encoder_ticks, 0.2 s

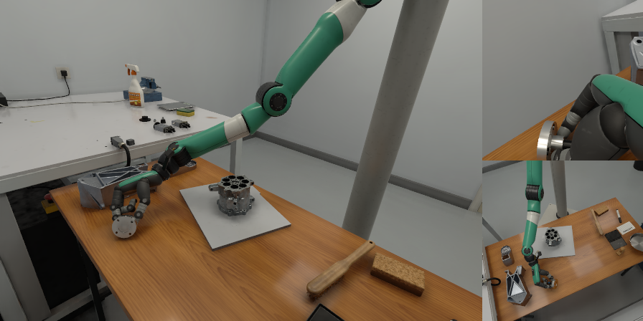R joints -11 30 35 72 -34 -26, 743 304 752, -5 78 -63, 100 5 -1, 6, tips 20 38 153, 24 75 154, 9 54 84. Camera 456 900 1224, -5 -91 -41, -100 3 6
1928,2388,2449,2868,1656,1751,6,20,38,153,24,75,154,9,54,84

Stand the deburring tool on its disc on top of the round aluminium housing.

1927,2405,2494,2710,1589,1845,0,25,60,146,28,54,147,9,54,81
